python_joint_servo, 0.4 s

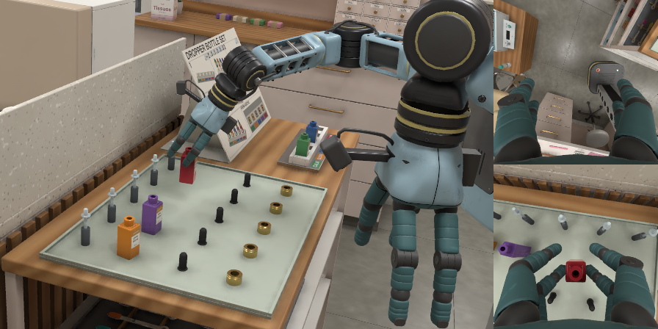R joints 89 64 -95 105 -118 66 -32, 573 -314 982, 49 -9 -87, -18 -98 0, 38, tips 19 -27 131, 19 27 131, -19 21 131, -19 -21 131. L joints 159 85 -130 112 -74 115 -62, 358 404 1162, 0 0 -100, 0 -100 0, 112, tips 19 66 131, 19 -66 131, -19 -66 131, -19 66 131. Torso joints 724. Base. Camera 564 903 1459, -10 -92 -38, -99 6 10
right.servo_j([1.551, 1.123, -1.665, 1.834, -2.051, 1.155, -0.560])
right.gripper.move(0.038)
right.move_thumb(0.019, -0.027, 0.131)
right.move_index(0.019, 0.027, 0.131)
right.move_middle(-0.019, 0.021, 0.131)
right.move_ring(-0.019, -0.021, 0.131)
left.servo_j([2.783, 1.492, -2.270, 1.951, -1.290, 2.011, -1.079])
left.gripper.move(0.112)
left.move_thumb(0.019, 0.066, 0.131)
left.move_index(0.019, -0.066, 0.131)
left.move_middle(-0.019, -0.066, 0.131)
left.move_ring(-0.019, 0.066, 0.131)
torso.move(0.724)
base.move(0.000, 0.000, 0.000)

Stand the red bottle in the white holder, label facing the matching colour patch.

right.servo_j([1.556, 1.530, -1.630, 2.026, -1.979, 1.120, -0.764])
right.move_middle(-0.019, 0.009, 0.127)
right.move_ring(-0.019, -0.009, 0.128)
left.servo_j([2.782, 1.489, -2.270, 1.950, -1.290, 2.009, -1.079])
